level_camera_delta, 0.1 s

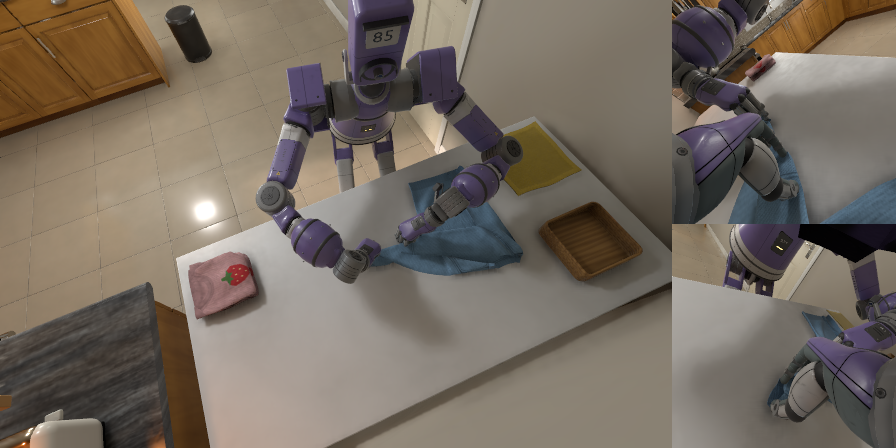R 5 1012 404, 0 100 1, 54 -1 84, 15, tips 15 26 124, 16 68 125, 6 43 74, -10 40 66. L 151 1012 474, 0 100 -1, 96 0 27, 24, tips 15 -20 124, 16 -74 125, 6 -43 74, -10 -40 66. Base. Camera 1833, -8 88 47, 100 9 0

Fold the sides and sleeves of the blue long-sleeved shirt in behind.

R500501500500501500486t501511497i501489497m500500498r500500497 L500500500500500500501t500500500i500500500m500500500r500500500
